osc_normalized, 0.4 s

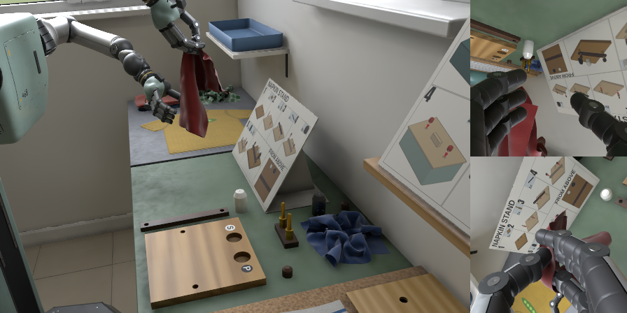R 548 60 449, 56 8 -82, -61 -63 -48, 0, tips 0 -6 145, 23 -4 144, 0 9 150, -23 -4 145. L 471 228 214, 57 -60 -56, 72 69 0, 46, tips 0 33 145, 23 -31 147, 0 -31 146, -23 -31 147. Base. Camera 561 -1077 662, 6 90 -43, 99 -9 -6

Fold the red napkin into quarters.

[0.000, 0.000, 0.000, 0.000, 0.000, 0.000, 1.00, 0.000, 0.000, 0.000, 0.000, 0.000, 0.000, 0.000, 0.000, 0.000, 0.000, 0.000, 0.000, 0.000, 0.000, 0.000, 0.000, 0.000, 0.000, 0.27, 0.000, 0.000, 0.000, 0.000, 0.000, 0.000, 0.000, 0.000, 0.000, 0.000, 0.000, 0.000, 0.000, 0.000, 0.000]
